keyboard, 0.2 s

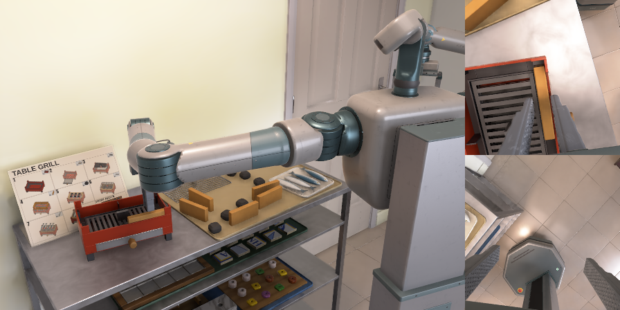R 661 503 1597, 0 100 0, 93 0 -36, 128. L -280 726 1270, 0 100 0, 42 0 -91, 26. Base. Camera 873, 0 40 92, 100 1 0

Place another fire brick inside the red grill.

L> d36 r12 w27 q1
